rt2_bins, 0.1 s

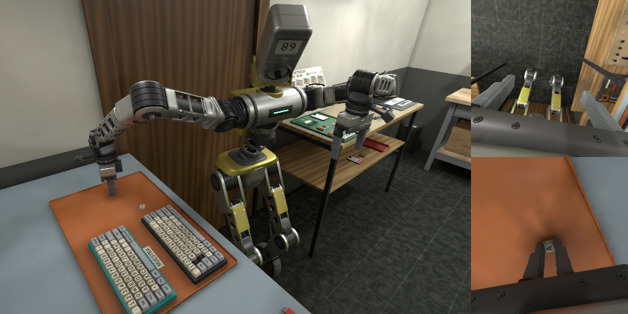R -96 -587 17, 1 0 -100, -98 22 -1, 17. L 398 13 243, 0 0 -100, 0 -100 0, 110. Base. Camera 822 -720 619, -71 52 -47, 57 82 4

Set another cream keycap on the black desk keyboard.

0 130 128 133 128 129 126 230 128 128 128 128 128 128 0 128 128 128
